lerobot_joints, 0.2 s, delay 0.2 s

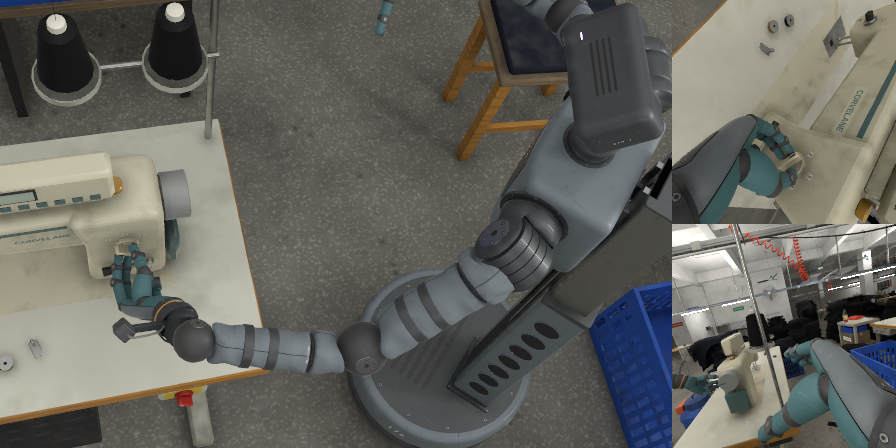R joints 35 48 -21 102 107 -44 9, 494 -94 1078, 1 89 -46, 88 21 42, 96, tips 15 -12 123, 21 106 124, 4 106 125, -13 107 122, -28 104 102. L joints 30 45 10 56 77 -65 84, 571 439 928, 73 -68 -7, -30 -41 86, 20, tips 15 -29 124, 24 -64 125, 6 -64 125, -10 -40 66, -22 -39 60. Torso joints 716. Camera 173 854 2374, 10 -41 -91, -84 -52 15
{"right_j1.pos": 34.9, "right_j2.pos": 47.8, "right_j3.pos": -20.6, "right_j4.pos": 102.0, "right_j5.pos": 106.7, "right_j6.pos": -44.3, "right_j7.pos": 9.0, "right_grip.pos": 100, "right_thumb_x.pos": 14.9, "right_thumb_y.pos": -12.0, "right_thumb_z.pos": 123.1, "right_index_x.pos": 21.1, "right_index_y.pos": 105.6, "right_index_z.pos": 124.2, "right_middle_x.pos": 3.9, "right_middle_y.pos": 106.3, "right_middle_z.pos": 125.3, "right_ring_x.pos": -12.6, "right_ring_y.pos": 106.7, "right_ring_z.pos": 121.6, "right_little_x.pos": -28.2, "right_little_y.pos": 104.3, "right_little_z.pos": 102.2, "left_j1.pos": 29.9, "left_j2.pos": 45.2, "left_j3.pos": 10.3, "left_j4.pos": 55.7, "left_j5.pos": 76.6, "left_j6.pos": -65.4, "left_j7.pos": 83.9, "left_grip.pos": 21, "left_thumb_x.pos": 15.2, "left_thumb_y.pos": -29.1, "left_thumb_z.pos": 124.0, "left_index_x.pos": 23.5, "left_index_y.pos": -64.0, "left_index_z.pos": 125.3, "left_middle_x.pos": 6.0, "left_middle_y.pos": -63.7, "left_middle_z.pos": 125.0, "left_ring_x.pos": -10.0, "left_ring_y.pos": -40.1, "left_ring_z.pos": 66.3, "left_little_x.pos": -21.5, "left_little_y.pos": -39.4, "left_little_z.pos": 59.6, "t1.pos": 716.2}

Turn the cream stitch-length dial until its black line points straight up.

{"right_j1.pos": 34.9, "right_j2.pos": 47.8, "right_j3.pos": -20.6, "right_j4.pos": 102.1, "right_j5.pos": 106.7, "right_j6.pos": -44.3, "right_j7.pos": 9.0, "right_grip.pos": 100, "right_thumb_x.pos": 14.9, "right_thumb_y.pos": -12.0, "right_thumb_z.pos": 123.1, "right_index_x.pos": 21.1, "right_index_y.pos": 105.6, "right_index_z.pos": 124.3, "right_middle_x.pos": 3.9, "right_middle_y.pos": 106.3, "right_middle_z.pos": 125.3, "right_ring_x.pos": -12.6, "right_ring_y.pos": 106.7, "right_ring_z.pos": 121.6, "right_little_x.pos": -28.2, "right_little_y.pos": 104.3, "right_little_z.pos": 102.2, "left_j1.pos": 30.4, "left_j2.pos": 45.0, "left_j3.pos": 9.9, "left_j4.pos": 55.6, "left_j5.pos": 76.2, "left_j6.pos": -65.2, "left_j7.pos": 84.1, "left_grip.pos": 10, "left_thumb_x.pos": 15.3, "left_thumb_y.pos": -33.6, "left_thumb_z.pos": 124.0, "left_index_x.pos": 23.6, "left_index_y.pos": -56.2, "left_index_z.pos": 125.3, "left_middle_x.pos": 6.0, "left_middle_y.pos": -57.4, "left_middle_z.pos": 125.0, "left_ring_x.pos": -10.0, "left_ring_y.pos": -40.1, "left_ring_z.pos": 66.4, "left_little_x.pos": -21.2, "left_little_y.pos": -39.3, "left_little_z.pos": 60.0, "t1.pos": 716.2}
